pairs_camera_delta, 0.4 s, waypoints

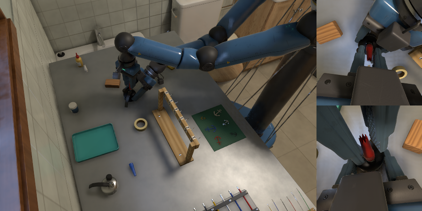R -127 -56 1046, -69 70 19, -56 -67 49, 59. L -126 -99 998, -1 59 81, 83 45 -32, 22. Base. Camera 831, 2 -59 -81

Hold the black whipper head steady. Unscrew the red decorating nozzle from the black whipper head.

R: position x=+0 y=+0 z=+0 grip=-10 | L: position x=+0 y=+0 z=+0 rotation rx=-0.2 ry=+6.4 rz=+8.6 grip=-22 | base forward=+0 left=+0 turn_left=+0.0
